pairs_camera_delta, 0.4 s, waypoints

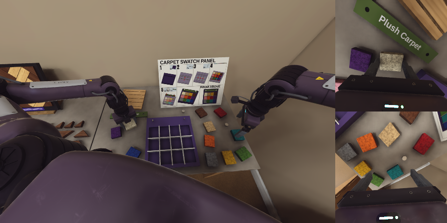R 353 67 555, 0 57 82, 41 -75 52, 110. L -228 72 671, 0 58 82, 84 -44 31, 64. Base. Head 22 55. Camera 1436, 0 -58 -82

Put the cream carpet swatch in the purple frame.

R: position x=+0 y=+0 z=+0 | L: position x=+3 y=-10 z=-16 rotation rx=+0.4 ry=-1.7 rz=-2.5 grip=-12 | base forward=+0 left=+0 turn_left=+0.0
